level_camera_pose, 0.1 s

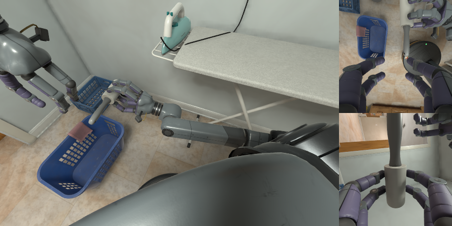R -235 423 389, -93 -28 23, 30 -96 2, 45, tips 22 -32 175, 22 33 175, -22 32 175, -22 -32 175. L -318 293 245, -1 100 -4, 96 0 -27, 54, tips 22 37 176, 22 -37 176, -22 -37 176, -22 37 176. Camera 1240, 0 83 56, 100 0 0
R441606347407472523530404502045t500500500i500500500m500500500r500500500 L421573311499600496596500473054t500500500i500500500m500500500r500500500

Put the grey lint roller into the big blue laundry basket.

R440607347406475523526404502030t500514496i500478493m500478493r500522493 L421573311499600496596500473055
